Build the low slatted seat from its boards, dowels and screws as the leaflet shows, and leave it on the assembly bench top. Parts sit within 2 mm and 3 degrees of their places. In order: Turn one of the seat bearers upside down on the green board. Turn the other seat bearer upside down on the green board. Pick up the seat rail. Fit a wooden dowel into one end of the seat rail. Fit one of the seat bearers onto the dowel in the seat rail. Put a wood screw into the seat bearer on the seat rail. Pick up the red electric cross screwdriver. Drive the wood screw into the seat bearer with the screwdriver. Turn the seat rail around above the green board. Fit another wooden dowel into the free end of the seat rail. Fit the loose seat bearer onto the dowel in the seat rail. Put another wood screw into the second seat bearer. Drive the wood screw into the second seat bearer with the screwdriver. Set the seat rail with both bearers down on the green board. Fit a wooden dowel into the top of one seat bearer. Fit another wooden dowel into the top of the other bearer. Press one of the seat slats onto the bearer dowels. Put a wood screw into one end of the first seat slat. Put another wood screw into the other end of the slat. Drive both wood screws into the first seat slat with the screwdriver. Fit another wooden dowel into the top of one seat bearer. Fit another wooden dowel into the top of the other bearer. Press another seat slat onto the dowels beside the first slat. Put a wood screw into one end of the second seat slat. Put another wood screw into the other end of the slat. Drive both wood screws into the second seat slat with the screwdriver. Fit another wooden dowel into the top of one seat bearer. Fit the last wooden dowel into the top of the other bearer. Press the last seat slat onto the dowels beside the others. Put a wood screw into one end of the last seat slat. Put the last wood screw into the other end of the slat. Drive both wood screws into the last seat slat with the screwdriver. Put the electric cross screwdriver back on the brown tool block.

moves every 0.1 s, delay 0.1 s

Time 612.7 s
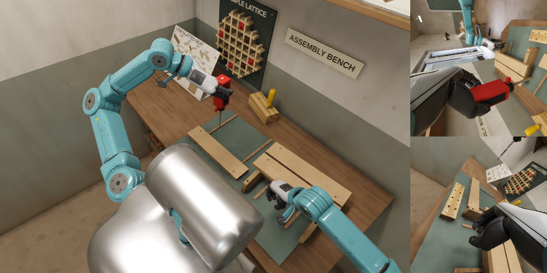C550 R556694338501600498470502595017t515531624i524563625m506563625e607660260 L508621402558562553433498574036t515479624i524427626m506429625e411632393

R447517523501500501500e478511549 L444487509499493499500
R452521520501501501500 L448494508499493500500
R460524516501502501500 L455501508500493500500
R472526512501502500500 L466509506500494500500
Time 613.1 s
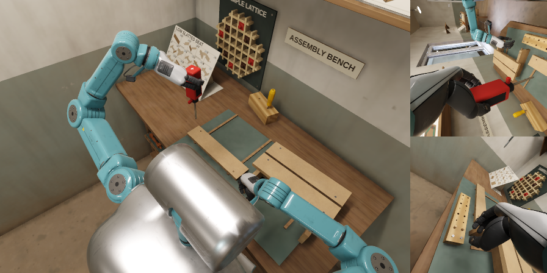C550 R533701348500600499471501596017t515531624i524563625m506563625e598665281 L485616406553562558427500568036t515479624i524427626m506429625e399637386

R481528507 L476517504500496500500
R490526503 L488520502
R497522501 L496519500
R501513500 L500511499
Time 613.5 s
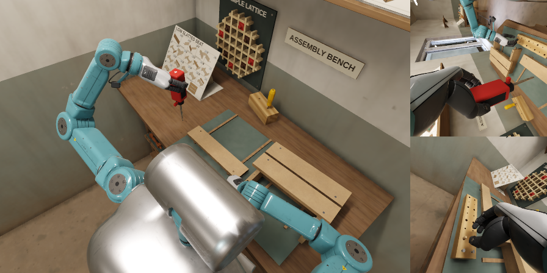C550 R524712352500600500473500596017t515531624i524563625m506563625e592672287 L474622408550561561423500563036t515479624i524428626m506429625e391643379

hold
L500500500
hold
hold
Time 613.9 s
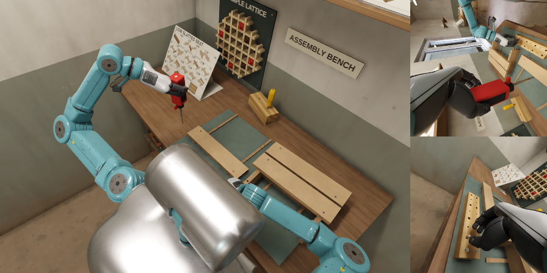C550 R525715352500600500473500596017t515531624i524563625m506563625e591674287 L474625408550561561423500563036t515479624i524428626m506429625e389645378

L500499500500499500500
hold
hold
R500509501
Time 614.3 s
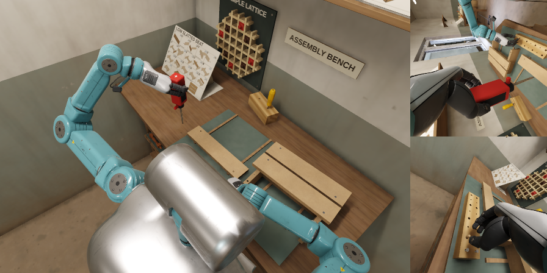C550 R525715352500600500473500596017t515531624i524563625m506563625e591674287 L474625408549561562422500563036t515479624i524428626m506429625e389645378

R500517501
R500519501
R499514500
R500507500
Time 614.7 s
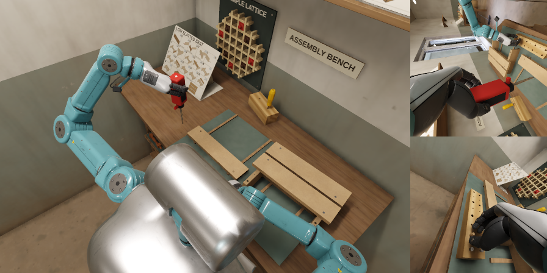C550 R525721352500600500473500596017t515531624i524563625m506563625e591677286 L474625408549561562422500563036t515479624i524428626m506429625e389645378

hold
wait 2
Rt500505500i500495500m500495500
hold
Ri500495500m500495500
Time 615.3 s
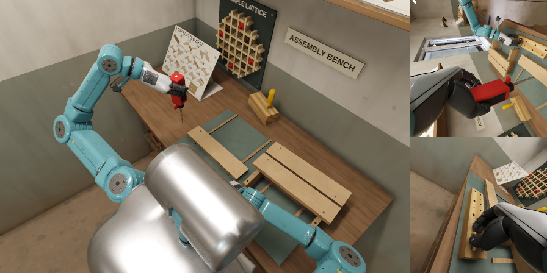C550 R525722352500600500473500596015t515532624i524562625m506562625e590678285 L474625408549561562422500563036t515479624i524428626m506429625e389645378

Rt500504500i500495500m500495500
Ri500495500m500495500
Rt500504500i500494500m500495500
Rt500504500i500495500m500495500
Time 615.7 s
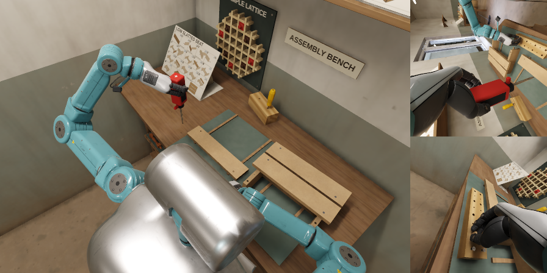C550 R525722352500600500473500596003t515537624i524555626m506555625e590678285 L474625408549561562422500563036t515479624i524428626m506429625e389645378

Rt500501499i499499499m500499499
Rt500501499i499499499
hold
Rt500503500i500498500m500499500
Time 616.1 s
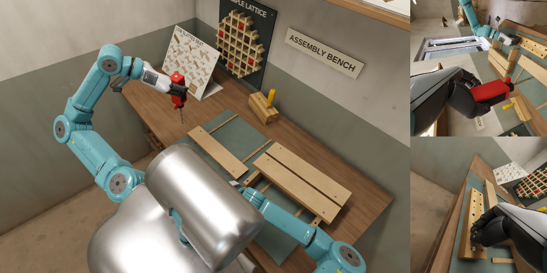C550 R525722352500600500473500596000t515538624i524553625m506553625e590678285 L474625408549561562422500563036t515479624i524428626m506429625e389645378

hold
R500499500
R500497500i499498499
R500493500
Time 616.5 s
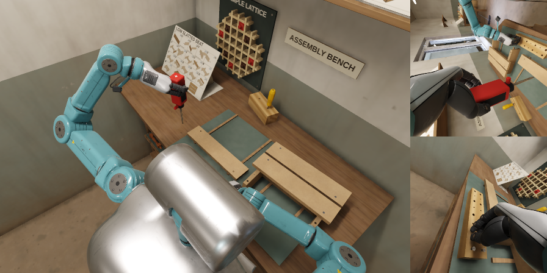C550 R525722352500600500473500596000t515539625i524553626m506553625e590678285 L474625408549561562422500563036t515479624i524428626m506429625e389645378

R500489500e502492503
R500485500e502489504
R500481500e502488505
R501476499e504486504
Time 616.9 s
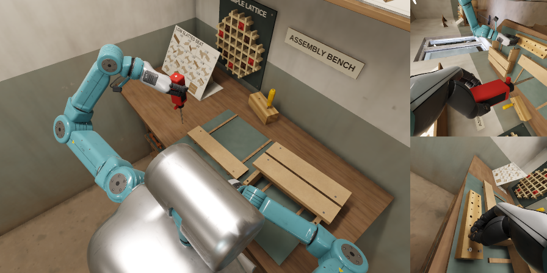C550 R525718352500600500473500596000t515539625i524553626m506553625e591675286 L474625408549561562422500563036t515479624i524428626m506429625e389645378

R506470498500501500500
R517467494
R532467488500501500500
R546471484500501500500
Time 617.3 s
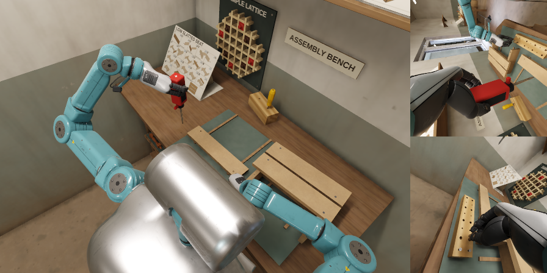C550 R528706351500600500473500596000t515539625i524553626m506553625e594669286 L474625408549561562422500563036t515479624i524428626m506429625e389645378

R554475481500502500500
R557480480
R558485479499501500500
R560490479499501500500
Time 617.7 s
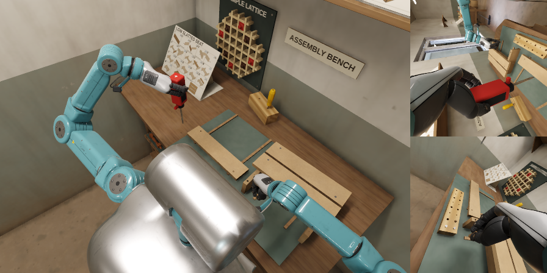C550 R549695344500600501475499597000t515539625i524553626m506553625e605662268 L474625408549561562422500563036t515479624i524428626m506429625e389645378

R561494479500502500500e509489448
R560498479
R559502479500502500500
R554508480
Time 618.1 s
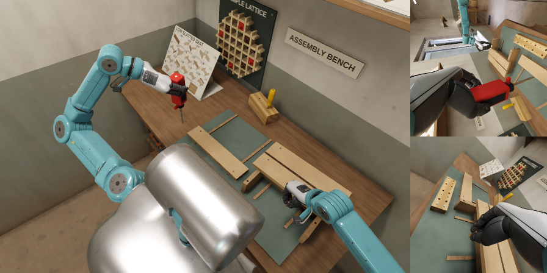C550 R574692335500600501477499597000t515539625i524553626m506553625e609658246 L474625408549561562422500563036t515479624i524428626m506429625e389645377

R548511483
R539516486499501499500
R529519490
R518520494
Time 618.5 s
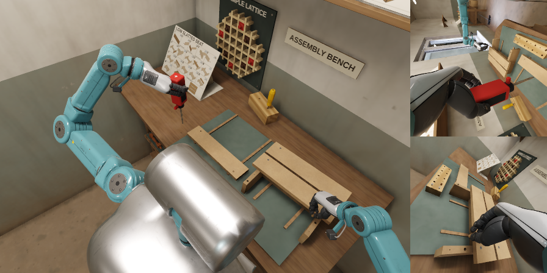C550 R594697328500600500479500598000t515539625i524553626m506553625e608658234 L474625408549561562422500563036t515479624i524428626m506429625e389645377

R508519497500501500500
R502514499
R500507500
hold
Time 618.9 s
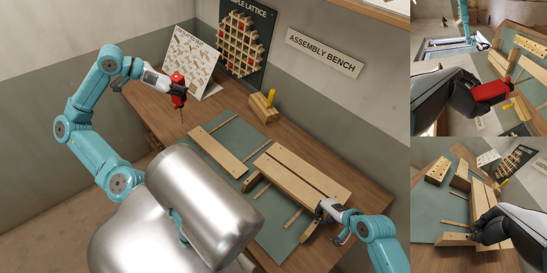C550 R599704326500600500480500598000t515539625i524553626m506553625e607661231 L474625408549561562422500563036t515479624i524428626m506429625e389645377

hold
hold
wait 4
R499504500501500501500
R499507500503500501500
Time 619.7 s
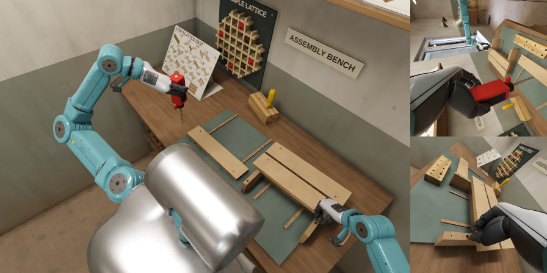C550 R599705326500600500480500598000t515539625i524553626m506553625e607661232 L474625408549561562422500563036t515479624i524428626m506429625e389645378

hold
hold
R500500500
hold
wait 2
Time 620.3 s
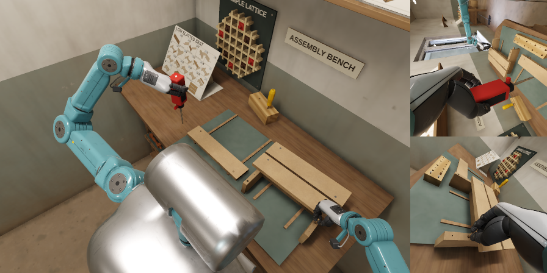C550 R599706326499600503480497598000t515539625i524553626m506553625e607662230 L474625408549561562422500563036t515479624i524428626m506429625e389645377

hold
R500501500
R501502500
R501503500
R500503500
R500503499
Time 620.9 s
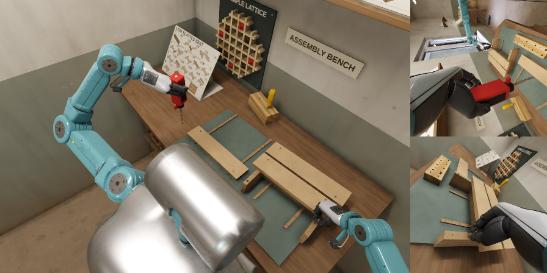C550 R599707327499600503480497598000t515539625i524553626m506553625e607662231 L474625408549561562422500563036t515479624i524428626m506429625e389645377

R500503499
hold
R500503500
hold
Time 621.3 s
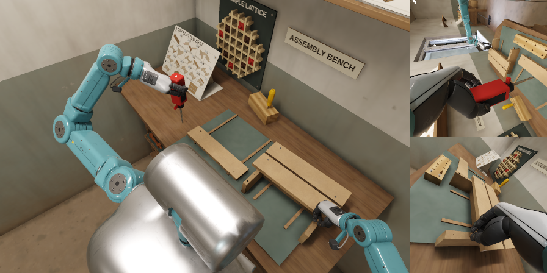C550 R599708326499600503480497598000t515539625i524553626m506552625e607662230 L474625408549561562422500563036t515479624i524428626m506429625e389645377

hold
hold
hold
hold
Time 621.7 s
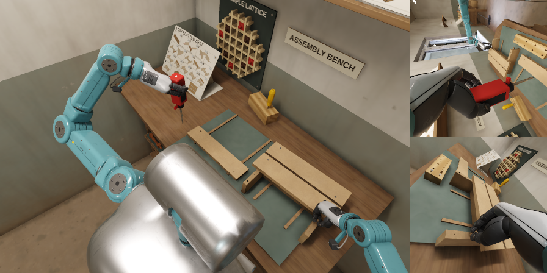C550 R599709326499600503480497598000t515538625i524553626m506552625e607662230 L474625408549561562422500563036t515479624i524428626m506429625e389645377

hold
Rt500500499i500501500m500502500
R500500500t500496499i500506500m500507500
Rt500493500i501509500m500510500
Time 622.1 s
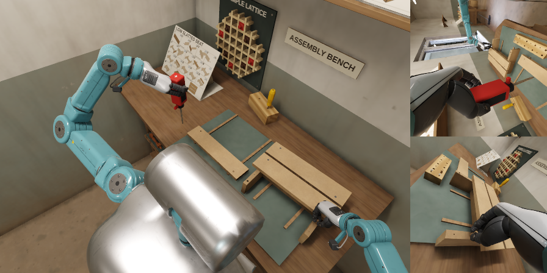C550 R599709326499600503480497598000t515538624i524554626m506553625e607662230 L474625408549561562422500563036t515479624i524428626m506429625e389645377

Rt500493500i500509499m500508500
Ri500505500
hold
hold
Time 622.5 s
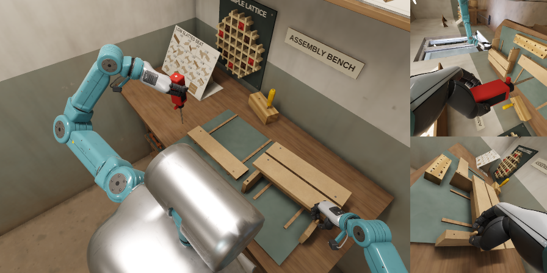C550 R599709326499600503480497598017t515531624i524563625m506562625e607662230 L474625408549561562422500563036t515479624i524428626m506429625e389645377

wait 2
R500498500
R500495500
R500490500
R500484499
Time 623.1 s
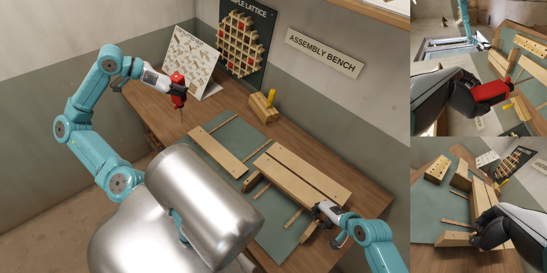C550 R599707327499600503480497598017t515531624i524563625m506563625e607662230 L474625408549561562422500563036t515479624i524428626m506429625e389645378

R498480500
R489479505
R476482511500499500500e504493514
R463484517499498500500
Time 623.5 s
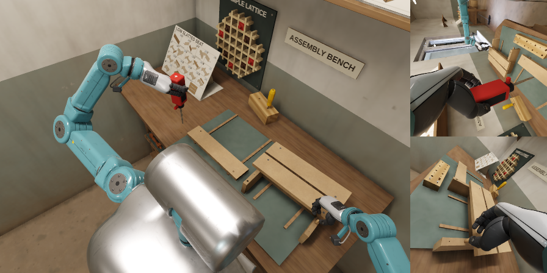C550 R596699328499600503480497598017t515531624i524563625m506563625e607660231 L474625408549561562422500563036t515479624i524428626m506429625e389645377

R455487521
R449491523500499500500
R445495524500499500500
R443500525500498500500
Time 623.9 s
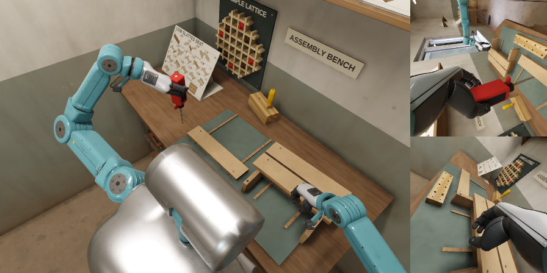C550 R576694336499600502478498598017t515531624i524563625m506563625e609659244 L474625408549561562422500563036t515479624i524428626m506429625e389645378

R444505525499498500500
R444509525e488506552
R445513524500499500500
R448517523500498500500
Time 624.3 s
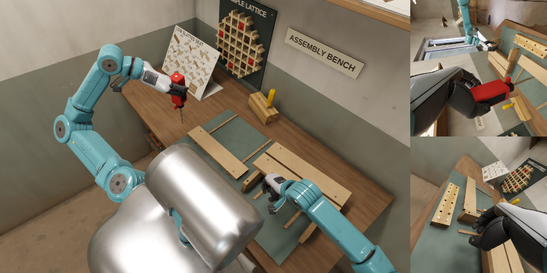C550 R553697347499600500476500597017t515531624i524563625m506563625e606662265 L474625408549561562422500563036t515479624i524428626m506429625e389645378

R452521521500498500500
R459524518
R467526514500499500500
R480528508
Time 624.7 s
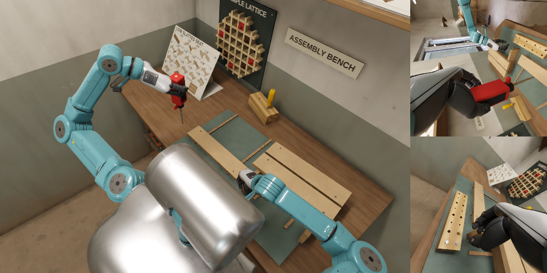C550 R534706355500600500474500597017t515531624i524563625m506563625e596668283 L474625408549561562422500563036t515479624i524428626m506429625e389645378

R492527503
R499517500
hold
R500500500
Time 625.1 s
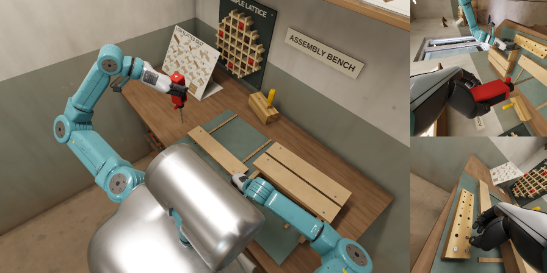C550 R530715357500600500473500596017t515531624i524563625m506563625e592674286 L474625408549561562422500563036t515479624i524428626m506429625e389645378

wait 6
R501499500
hold
hold
hold
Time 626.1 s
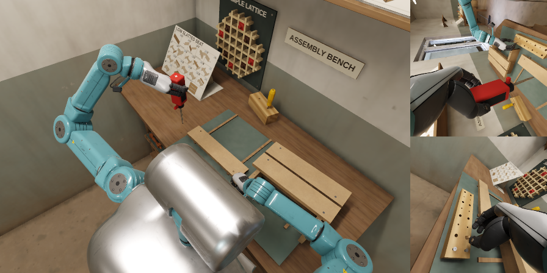C550 R530715357500600500473500596017t515531624i524563625m506563625e592674286 L474625408549561562422500563036t515479624i524428626m506429625e389645378

R500510500
R500518500e499507497
R500519500e499507497
R500515500
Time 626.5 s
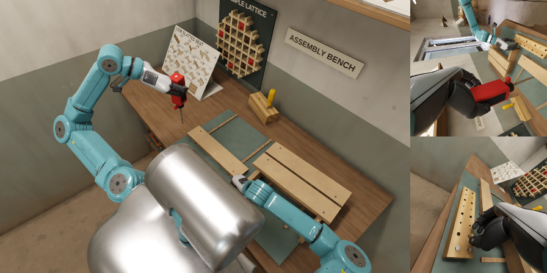C550 R530719357500600500473500596017t515531624i524563625m506563625e592675285 L474625408549561562422500563036t515479624i524428626m506429625e389645378

R499508500
hold
R500500499
hold
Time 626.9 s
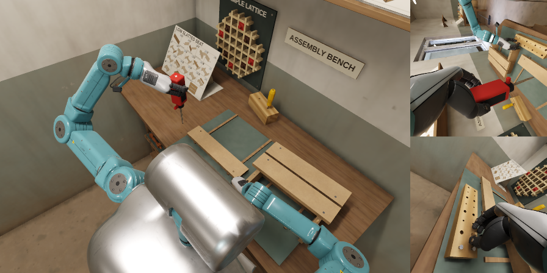C550 R530722357500600500473500596017t515531624i524563625m506563625e591677285 L474625408549561562422500563036t515479624i524428626m506429625e389645378

hold
R500500500t500504500i500495500m500496500
hold
Rt500504500i500494500m500496500
Rt500504500i500494500m500496500
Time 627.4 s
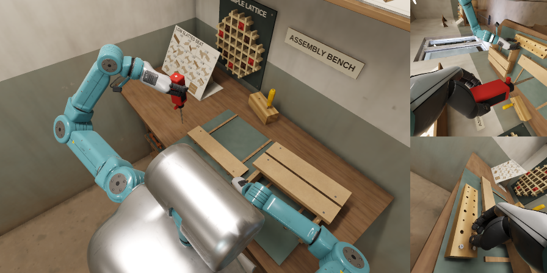C550 R530722357500600500473500596011t515533624i524559626m506560625e592677284 L474625408549561562422500563036t515479624i524428626m506429625e389645378

Ri500494500m500496500
Rt500504500i500494499m500495500
Rt500504500m500495500
Rt500502500m500495500
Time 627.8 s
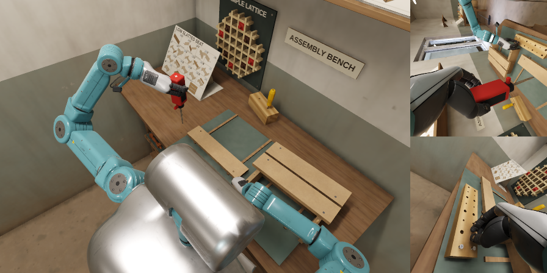C550 R530722357500600500473500596002t515537624i524552626m506555625e592677284 L474625408549561562422500563036t515479624i524428626m506429625e389645378

Ri499499500m500500499
Rt500501499
Rt500503499i499497500m500499499
hold
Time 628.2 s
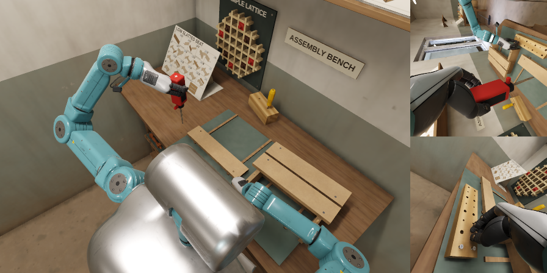C550 R530722357500600500473500596000t515538624i524551626m506554625e592677284 L474625408549561562422500563036t515479624i524428626m506429625e389645378

R500499500
R500496500
R500492500
R500489500
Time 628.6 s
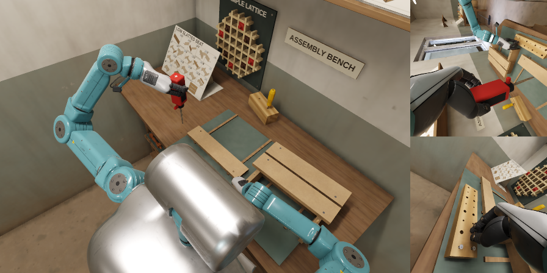C550 R530722357500600500473500596000t515538624i524550626m507553625e592677285 L474625408549561562422500563036t515479624i524428626m506429625e389645378

R500486500
R500481500
R501477501
R502473502
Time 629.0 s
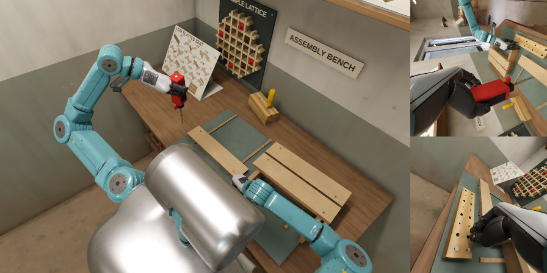C550 R530716357500600500473500596000t515538624i524550626m507553625e592674286 L474625408549561562422500563036t515479624i524428626m506429625e389645378

R506472507500501500500
R513472514500502500500
R519476520500503500500
R521482522500504500500
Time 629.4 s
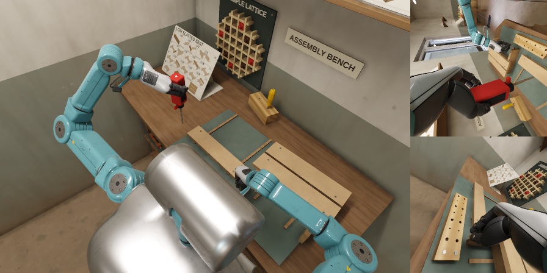C550 R533704360500600500475500597000t515538624i524550626m507553625e593668288 L474625408549561562422500563036t515479624i524428626m506429625e389645378

R519491520500503500500e500490504
R515502516500502500500e499496502
R509510510500502500500e499502500
R504513504
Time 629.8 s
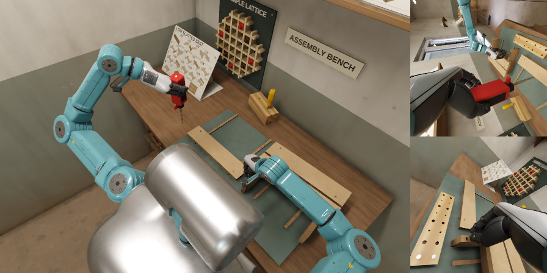C550 R541700368500600500479500598000t515538624i524550626m507553625e593663290 L474625408549561562422500563036t515479624i524428626m506429625e389645378

R501511501
hold
hold
R500500499
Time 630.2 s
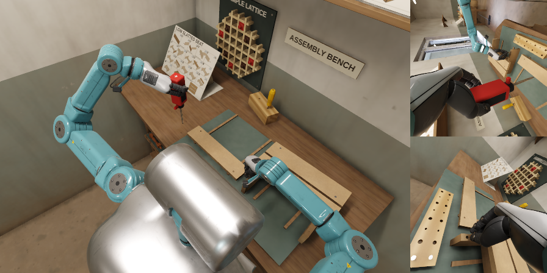C550 R542704370500600500480500598000t515538624i524550626m507553625e593665289 L474625408549561562422500563036t515479624i524428626m506429625e389645377

hold
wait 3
R500502500501500501500
R500504500502500502500
R500506500502500503500
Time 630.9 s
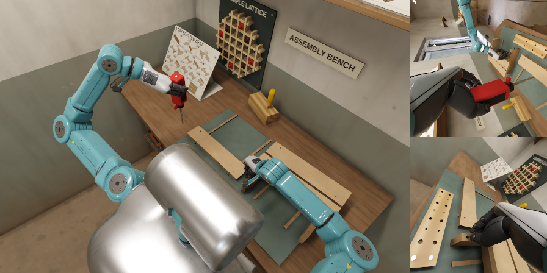C550 R542705369499600501480499598000t515538624i524550626m507553625e593666289 L474625408549561562422500563036t515479624i524428626m506429625e389645378

R500505500502500503500
hold
hold
hold
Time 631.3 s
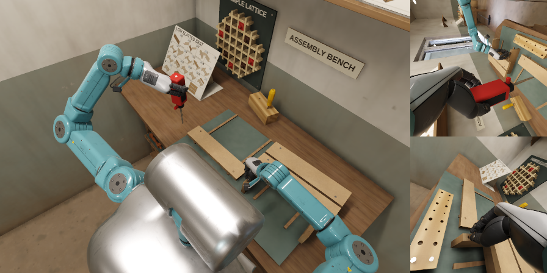C550 R542706370496600503480496598000t515538624i524550626m507553625e593668287 L474625408549561562422500563036t515479624i524428626m506429625e389645378

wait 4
R500501500
R500502500
R500503500
R500503500
R500503499
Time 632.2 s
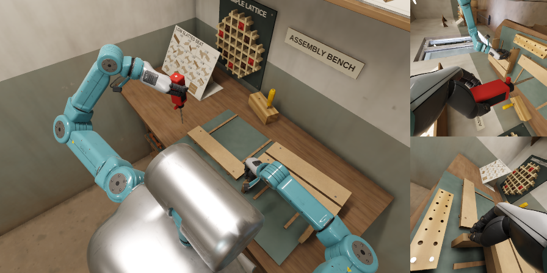C550 R542707370496600503480496598000t515538624i524550626m507553625e593669287 L474625408549561562422500563036t515479624i524428626m506429625e389645378

R500503499
R501502500
R501502500
hold
